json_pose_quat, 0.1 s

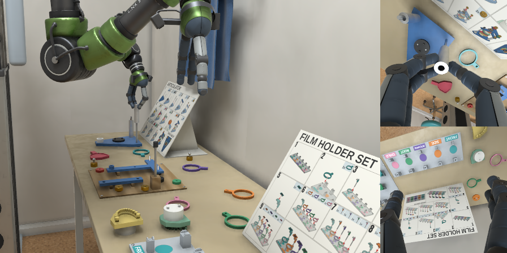R 301 -470 393, 0 1 -100, 14 99 1, 126, tips 0 -75 146, 12 74 147, -12 74 147. L 419 506 179, -5 5 -100, 51 -86 -7, 11, tips 0 14 144, 12 -15 146, -12 -13 146. Base. Camera 12 -1219 481, 35 91 -22, 94 -35 3
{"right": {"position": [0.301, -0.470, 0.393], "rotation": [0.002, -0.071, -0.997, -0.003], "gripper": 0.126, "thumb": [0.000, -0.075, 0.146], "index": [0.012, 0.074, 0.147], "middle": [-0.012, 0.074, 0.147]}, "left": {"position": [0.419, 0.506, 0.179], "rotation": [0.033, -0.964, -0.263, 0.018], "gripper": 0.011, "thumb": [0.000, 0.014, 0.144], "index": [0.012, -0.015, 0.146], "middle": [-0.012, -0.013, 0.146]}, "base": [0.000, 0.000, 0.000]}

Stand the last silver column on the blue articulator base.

{"left": {"position": [0.418, 0.506, 0.154], "gripper": 0.000, "thumb": [0.000, -0.002, 0.137], "index": [0.012, -0.001, 0.140], "middle": [-0.012, 0.001, 0.140]}}
